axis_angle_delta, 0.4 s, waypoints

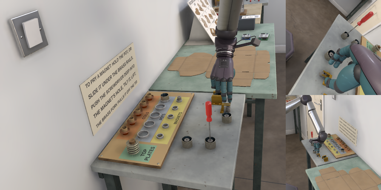R 441 -148 52, 0 0 -100, -10 100 0, 31, tips 15 24 124, 24 70 126, 6 70 125, -10 40 66, -21 39 60. Base. Camera 242 772 554, 46 -77 -44, -88 -44 -15

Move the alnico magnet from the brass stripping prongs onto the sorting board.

position: 0.0 0.3 -4.2; rotation: 0.69 0.72 -0.04 0.6; gripper: 3.2; thumb: 0.0 0.0 0.0; index: 0.0 -0.1 0.0; middle: 0.0 0.0 0.0; ring: 0.0 0.0 0.0; little: 0.0 0.0 0.0
base: 0.0 0.0 0.0
